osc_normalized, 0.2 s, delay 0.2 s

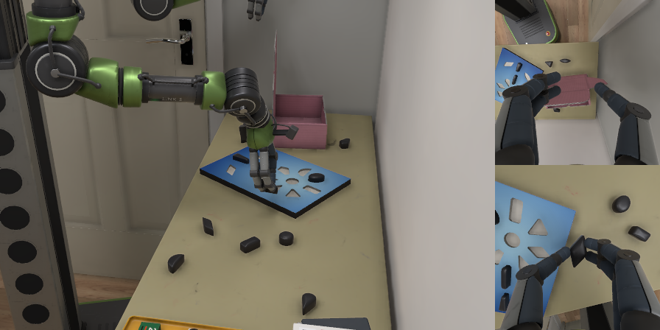R 443 -189 882, 14 -15 -98, -49 -87 6, 19, tips 0 -18 145, 12 18 146, -12 18 147. L 522 346 1135, -17 4 -98, 44 90 -4, 50, tips 0 35 145, 12 -33 147, -12 -33 146. Base. Camera 200 -1261 1487, 16 88 -46, 98 -18 0

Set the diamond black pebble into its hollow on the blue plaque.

[0.035, 0.101, 0.001, -0.003, -0.031, 0.447, 0.92, 0.000, 0.000, 0.000, 0.000, 0.000, 0.000, 0.000, 0.000, 0.000, 0.000, 0.000, 0.000, 0.000, 0.000, 0.000, 0.20, 0.000, 0.000, 0.000, 0.000, 0.000, 0.000, 0.000, 0.000, 0.000, 0.000, 0.000, 0.000]
